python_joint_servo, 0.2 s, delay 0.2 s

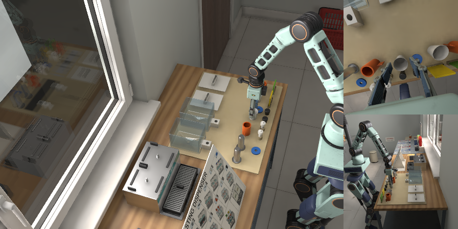R joints 30 39 5 115 -7 26 -20, 420 -187 70, -1 1 -100, 1 -100 -1, 60. Torso joints 416. Base. Camera 203 1151 1583, 30 -59 -75, -93 -36 -8
arm.servo_j([0.522, 0.679, 0.087, 2.015, -0.118, 0.461, -0.357])
arm.gripper.move(0.060)
torso.move(0.416)
base.move(0.000, 0.000, 0.000)

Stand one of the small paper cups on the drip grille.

arm.servo_j([0.520, 0.696, 0.083, 2.016, -0.121, 0.442, -0.355])
